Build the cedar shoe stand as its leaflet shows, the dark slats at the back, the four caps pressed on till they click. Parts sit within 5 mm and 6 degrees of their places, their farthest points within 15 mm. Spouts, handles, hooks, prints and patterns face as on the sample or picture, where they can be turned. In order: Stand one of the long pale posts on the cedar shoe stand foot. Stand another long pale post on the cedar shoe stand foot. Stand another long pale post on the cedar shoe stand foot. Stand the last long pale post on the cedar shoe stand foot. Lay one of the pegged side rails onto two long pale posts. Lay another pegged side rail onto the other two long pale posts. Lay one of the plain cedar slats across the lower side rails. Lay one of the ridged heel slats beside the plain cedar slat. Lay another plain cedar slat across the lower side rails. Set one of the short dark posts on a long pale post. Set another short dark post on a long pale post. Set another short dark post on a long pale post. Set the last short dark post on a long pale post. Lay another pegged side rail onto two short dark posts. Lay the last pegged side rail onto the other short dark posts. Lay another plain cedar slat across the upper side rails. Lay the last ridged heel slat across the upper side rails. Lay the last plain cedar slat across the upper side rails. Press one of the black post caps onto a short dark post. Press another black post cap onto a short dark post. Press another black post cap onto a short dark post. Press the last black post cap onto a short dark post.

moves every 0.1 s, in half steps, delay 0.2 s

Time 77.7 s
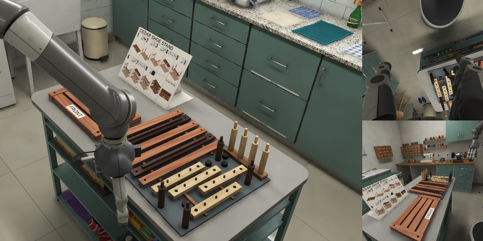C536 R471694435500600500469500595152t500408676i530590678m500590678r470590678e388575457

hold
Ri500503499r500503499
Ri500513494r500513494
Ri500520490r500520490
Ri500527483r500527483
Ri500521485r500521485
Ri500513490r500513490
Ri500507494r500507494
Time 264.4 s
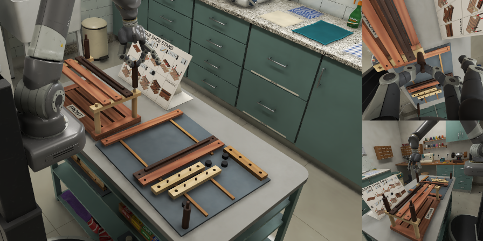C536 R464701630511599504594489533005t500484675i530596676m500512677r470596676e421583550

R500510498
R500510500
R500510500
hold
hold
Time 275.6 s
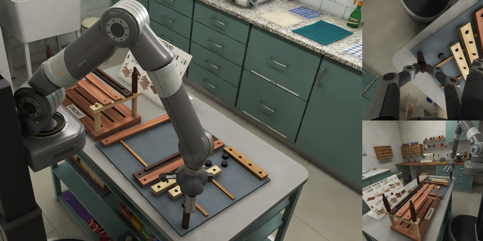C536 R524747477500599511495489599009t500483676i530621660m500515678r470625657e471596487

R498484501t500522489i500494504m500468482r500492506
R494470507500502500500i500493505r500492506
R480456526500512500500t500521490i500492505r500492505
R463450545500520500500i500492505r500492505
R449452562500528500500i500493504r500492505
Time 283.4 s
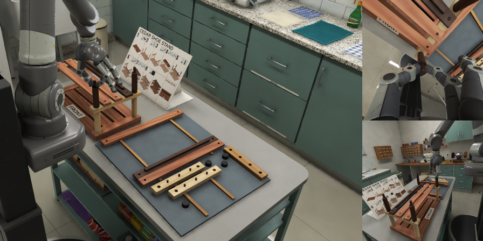C536 R426707596508600497597492477008t500484675i530595677m500515677r470595676e409572526

R502470500m500502499
R505452497
R508444494t500498500i500505497m500502500r500505497
R514454491t500497501i500517491m500503501r500516491
R519474490t500496502i500517491m500503502r500517490
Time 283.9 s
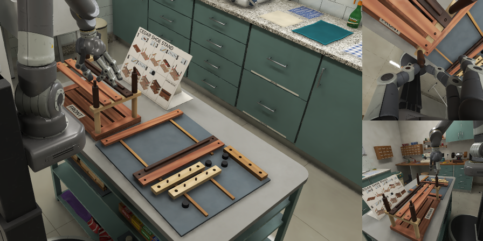C536 R427699596508600498597492477013t500481674i530595677m500517676r470596676e408571521

R513490495i500516490m500503502r500516490
Rt500497501i500514489m500502501r500513491
R500500500i500511491r500511492
Rm500501500
Ri500503497m500501500
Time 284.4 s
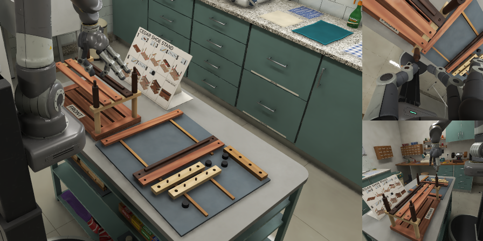C536 R430694594508600497597492477021t500477676i530619662m500521678r470620661e408570516

Rt500490504i500497503m500510503r500497503
Rt500468507i500486510m500528505r500488509
Rt500446504i500481513m500551503r500475516
Rt500446498i500474515m500551498r500476514
Rt500458493i500480510m500536495r500480510
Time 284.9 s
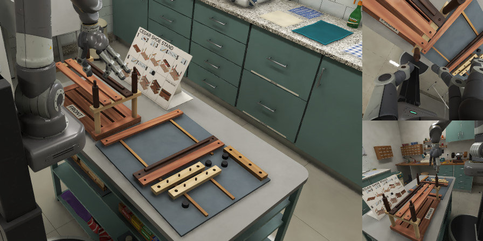C536 R430694594508600497597492477059t500458682i530614666m500541683r470615665e408570516

Rt500477494m500521495
Rt500489496m500511497
hold
R500498498t500503499i500495501m500496500r500495501
R500486498t500511499i500487500m500488500r500488500
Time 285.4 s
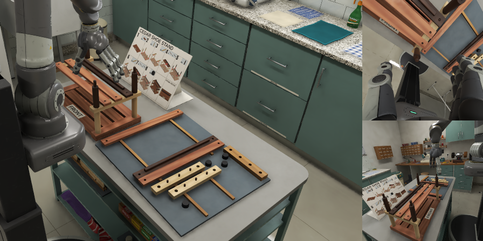C536 R430694594508600497597492477152t500409677i530591678m500589678r470591678e408570516

R507474496i500488500m500488500r500489500
R531476481500506500500t500509499i500490499m500490499r500490499
R560488465500512500500t500508499i500489499m500489499r500490499
R577508452500514500500t500507500i500488500m500489500r500489500
R584526448500514500500t500507500i500488500m500488500r500488500
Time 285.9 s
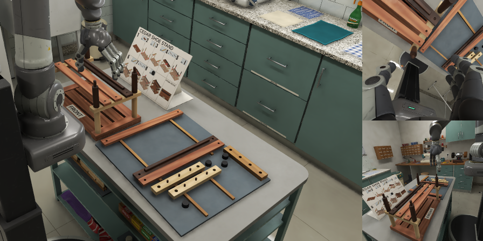C536 R434690591508600497596492474130t500421676i530575678m500574678r470575678e408569512

R586534446500514500500t500507500i500487500m500487500r500488500
R586536446500516500500t500508500i500488500m500488500r500488500
R584536446500516500500t500509499i500488500m500488500r500488500
R584536448500514500500t500509499i500488500m500488500r500488500
R584534448500514500500t500510500i500488500m500488500r500488500
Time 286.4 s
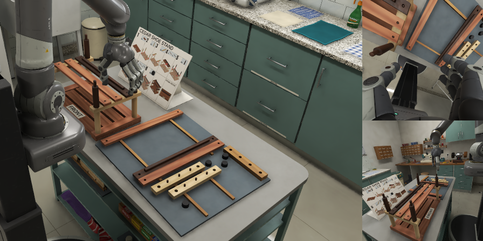C536 R460698575506600497591493459098t500433676i530554678m500554678r470555678e412569512

R584534446500516498500t500511500i500488500m500488500r500488500
R586536446500516498500t500511500i500488500m500488500r500488500
R584536448500514498500t500511500i500495500m500495500r500489500
R584534448500514498500t500512500i500495500m500495500r500495500
R584534446500514500500t500512500i500496500m500496500r500496500
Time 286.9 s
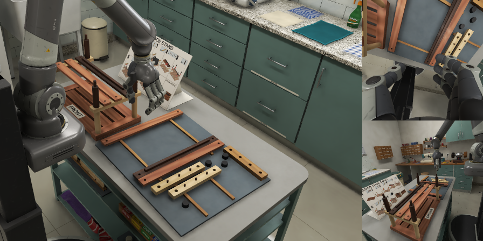C536 R481707561505600496585494448068t500446676i530538678m500537678r470539678e419571519

R584536446500514500500t500512500
R584538448500516498500t500501500i500499500m500499500r500499500
R582540449500516498500t500506499i500496499m500496499r500496499
R582544449500514498500t500504500i500499500m500499500r500499500
R579552451500514498500t500505500
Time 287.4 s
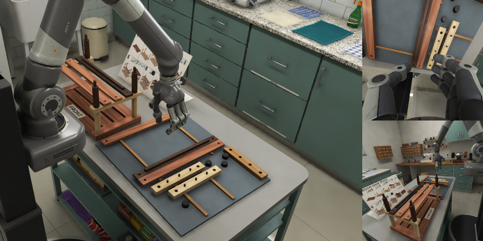C536 R504718546504600496577495436052t500458676i530534678m500533678r470534678e435577527

R574558454500512498500t500502500i500500501r500499500
R570564457500512498500t500510498i500495499m500495499r500495499
R565570460502512499500t500502500i500501500m500501500r500501500
R555580466502510499500i500502500
R546586472500508498500
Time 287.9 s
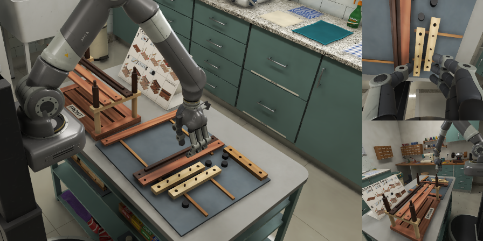C536 R525734533503600496568495427040t500467675i530530678m500530678r470530678e456589531

R533588481
R519582490500504498500
R507562496
R502540499
R500518502
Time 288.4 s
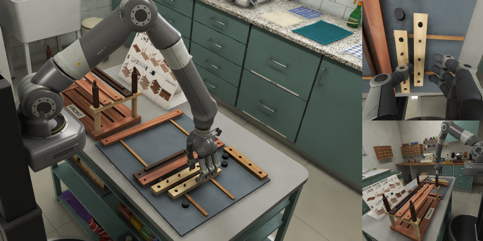C536 R535757526502600496563495423044t500465676i530533678m500533678r470533678e475606532

R500504502
hold
hold
R499512504
R501524506502498500500
R501530502
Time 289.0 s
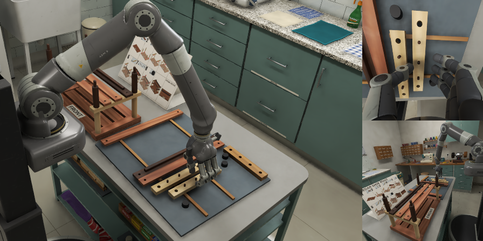C536 R535760526503600496563495423044t500465676i530533678m500533678r470533678e478609532

R503530497
R506522491
R511510488
hold
R503500497
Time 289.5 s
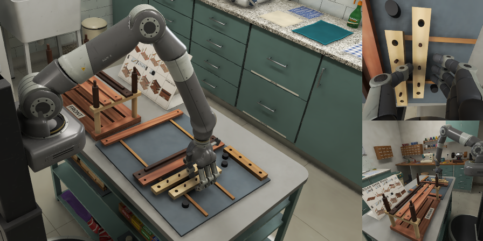C536 R536768526503600497564496423045t500465676i530533678m500533678r470533678e483615530

hold
hold
R498504501
R498508501
R498512501
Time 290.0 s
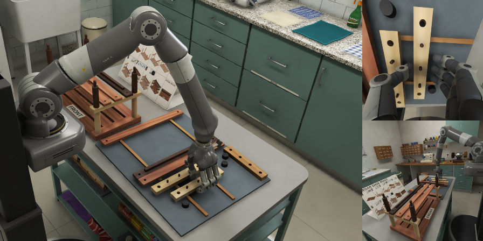C536 R537768525503600497564496423045t500465676i530533678m500533678r470533678e483615530

R500512500500502500500
R500506500
hold
hold
hold
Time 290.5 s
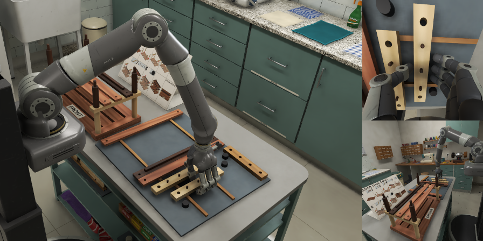C536 R537770525503600497563496423045t500465676i530533678m500533678r470533678e484617531

Rt500504500i500496500m500496500r500496500
Rm500495500r500495500
Rt500505500i500495500
Rt500499500i500495500m500495500r500495500
Ri500496500m500496500r500495500
Rt500498500i500496500m500496500r500495500
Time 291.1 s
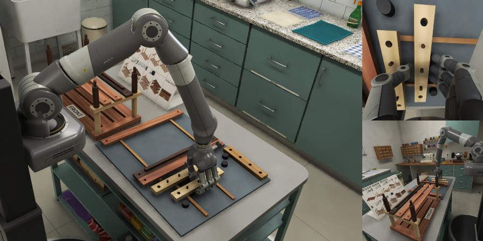C536 R537770526503600497563496423036t500469676i530528678m500528678r470528678e484617531

Ri500495500m500495500r500495500
Rr500495500
Ri500495500m500495500r500501500
Rt500505499i500499499m500499499r500499499
Rt500514496i500496498m500496498r500495498
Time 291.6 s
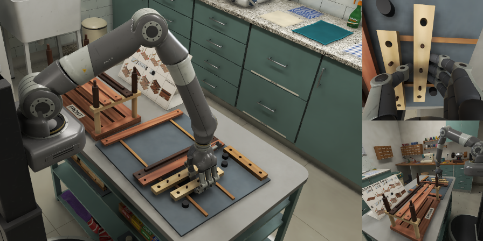C536 R537770525503600497563496423034t500466676i530523678m500523678r470523678e484617531

Rt500522493i500492497m500492497r500490497
R500498500t500522493i500490497m500490497r500489497
R500484500i500489496m500489496r500488496
R500468500m500488496
R498444501500498500500
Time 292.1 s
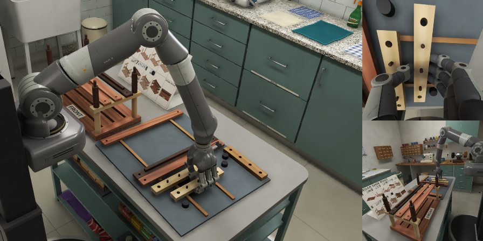C536 R537770526503600497563496423030t500469675i530523678m500523678r470522678e484617531

R495422505
R491406510500494500500
R484402515500490500500
R476402523500486500500
R468406530500484502500
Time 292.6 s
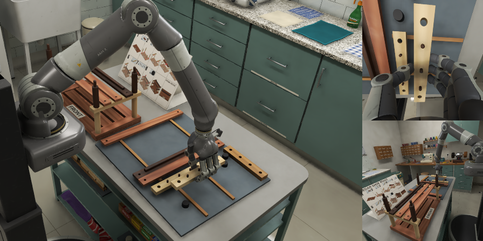C536 R535750527504600497566496425030t500469675i530523677m500522678r470522678e471601530

R460412540500478502500
R454418547500474502500
R449426554500470502500
R444434557500468502500
R439444560498466501500
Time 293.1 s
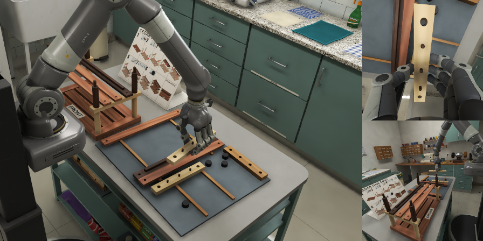C536 R526728536504600498578496437030t500469675i530523677m500522678r470522678e455587529

R438450562498464501500
R438458564500464502500
R440464562501466502500
R440468562500466500500
R438472562500464500500
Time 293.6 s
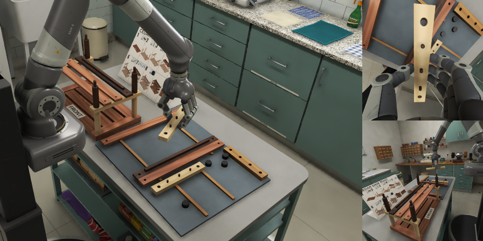C536 R508712554504600499595495469030t500469675i530523677m500522678r470522678e436577526

R438476564500464502500
R440480562500466502500
R438482562500466502500
R437484561500466502500
R439486560500466500500
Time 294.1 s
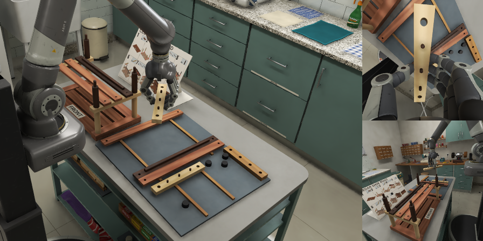C536 R492705572505600500600495503030t500469675i530523677m500522678r470522678e427574524

R441488560502466500500
R438490562501464502500
R438492562500464502500
R440492562500466500500
R440492562500466500500
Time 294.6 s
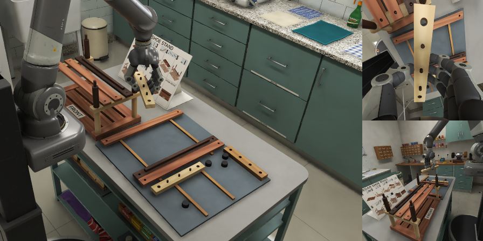C536 R474701589504600501593496536030t500469675i530523677m500522678r470522678e423573526

R439492560502466500500
R439492560502466500500
R438492562500466502500
R440492562500466502500
R440492562500464500500
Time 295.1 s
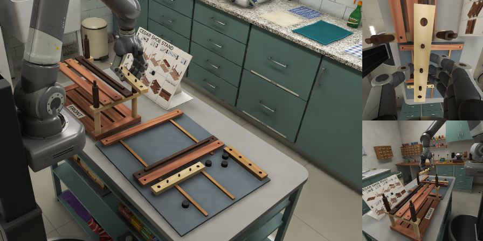C536 R457699606504600503576496565030t500469675i530522677m500522678r470522678e421575531

R439492560500464500500
R439492560502466500500
R438492562502466500500
R440492562500466500500
R438492562500464500500
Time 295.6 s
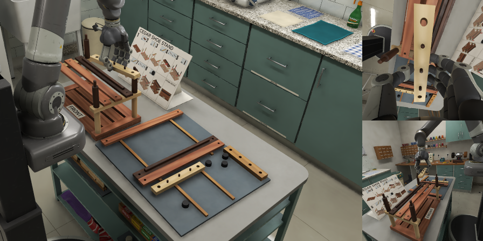C536 R442698622503600503553496584030t500469675i530522677m500522678r470522678e420577538

R439492560502464500500
R441492560501466502500
R440492562500466502500
R440494562500466500500
R437494561502466500500
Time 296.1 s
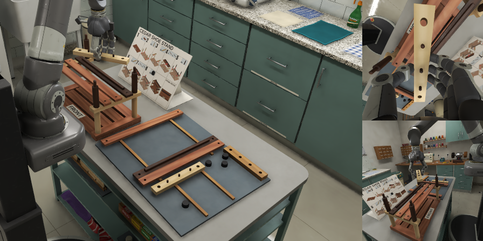C536 R425695639501600504522496598030t500469675i530522677m500522678r470522678e419582548

R439492560502466500500
R441490560500464500500
R441492560500464500500
R438494562502466500500
R438492562502466500500
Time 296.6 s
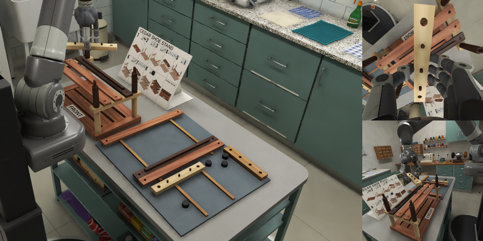C536 R408693656500600503488497599030t500469675i530522677m500522678r470522678e417591562

R439492560502466500500
R438494562502466500500
R438496562500466500500
R441498560500466500500
R446508557502468500500
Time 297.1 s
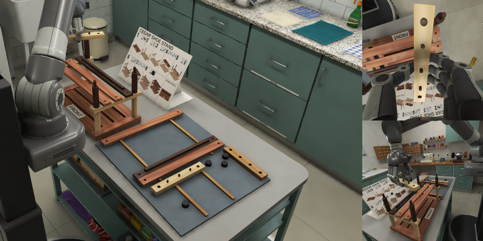C536 R391692674499600503456497590030t500469675i530522677m500522678r470522678e410604576

R454518549502472500500
R470526530502482500500
R487526513
R497514503
hold
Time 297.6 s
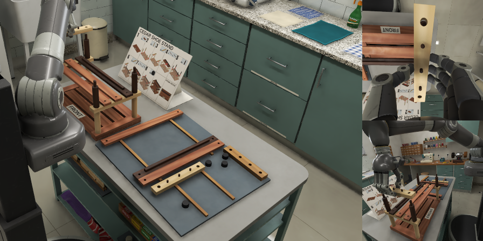C536 R378696687498600502434497575030t500469675i530522677m500522678r470522678e400625589

hold
hold
hold
R502504499500498500500
R502508499501496502500
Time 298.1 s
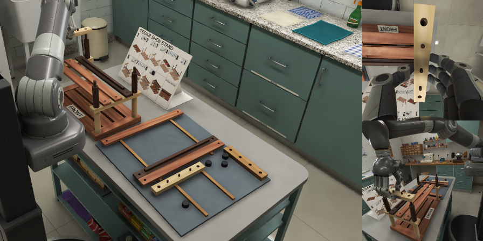C536 R377697688498600503433496575030t500469675i530522677m500522678r470522678e400625589

R501510496
R501508496
R500510498
R500510500
R502510500
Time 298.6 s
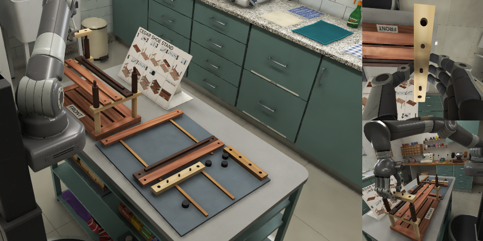C536 R378700687497600504432495573030t500469675i530522677m500522678r470522678e401624589

R500510498
R500510498
R500510500
R500510500
R500510498
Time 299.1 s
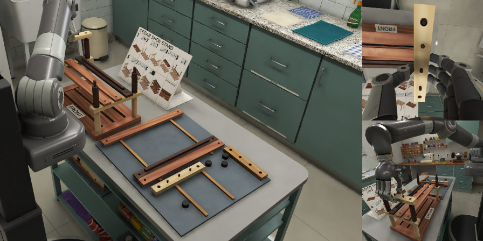C536 R377703688497600504432495573030t500469675i530522677m500522678r470522678e402625589

R500510498
R502510500
R502510500
R500510498
R500510498
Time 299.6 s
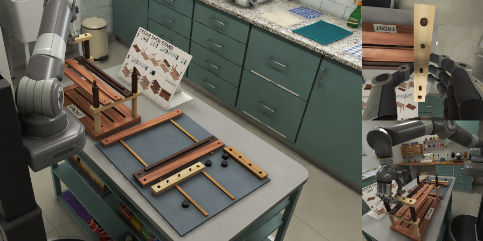C536 R377706688497600504432495573030t500469675i530522677m500522678r470522678e402625589

R500508500
R500510500
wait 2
R500504498t500510497i500495499m500494498r500493498
R502500499t500500499i500499500m500499500r500499500
R502498500t500499500i500501500m500501500r500501500
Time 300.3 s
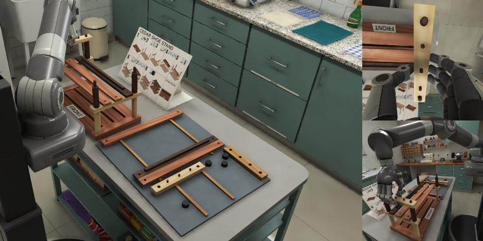C536 R377707688497600504432495573030t500469675i530522677m500522677r470522677e402625590

Rt500498500i500503500m500503500r500503500
Rt500497500i500504500m500504500r500504500
R500496498t500497500i500504500m500504500r500504500
R500484498i500505500m500505500r500505500
R503470497t500500501i500505500m500506500r500506500
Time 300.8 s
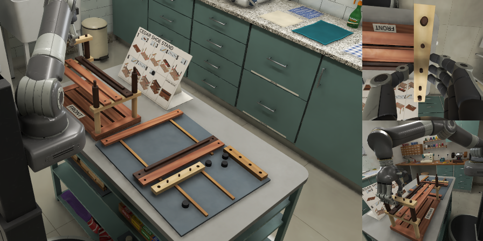C536 R378707688497600504432495573036t500466675i530525678m500525678r470525678e402626590

R514454483t500501500i500504500r500505500
R533448465t500501500i500503500
R552458442t500501500
R566478427m500501500
R571492422
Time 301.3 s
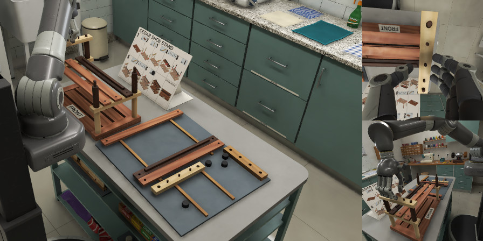C536 R381698684497600504432495573044t500464676i530532678m500532678r470532678e405617585

R573498423e554434437
R571500422498502500500e547444437
R571502422
R569502422
R571500422
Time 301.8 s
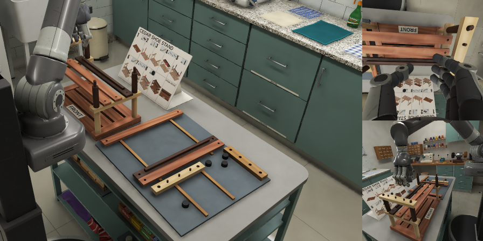C536 R400696663497600504433495574045t500465676i530533678m500533678r470533678e419596567

R573500423
R571500422
R571502424498502500500
R571502424
R571502422
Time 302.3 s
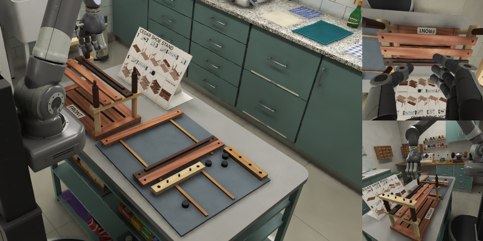C536 R420696641497600504433495574045t500465676i530533678m500533678r470533678e426584549

R571500422
R571500422
R571502422498502500500
R573502423
R571502424
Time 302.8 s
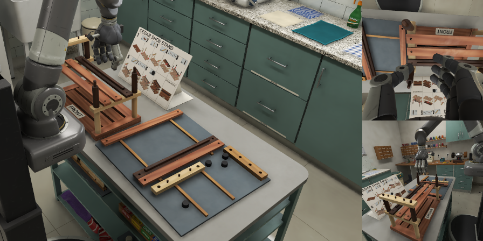C536 R440696619497600504433495574045t500465676i530533678m500533678r470533678e427577533

R571502424
R571504422
R571508422498502500500
R571510424
R571512424
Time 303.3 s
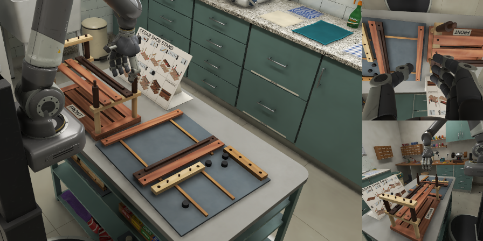C536 R460697598497600504434495575045t500465676i530533678m500533678r470533678e426573521

R571514424
R571518424
R571522424499502498500
R569528426
R566532427
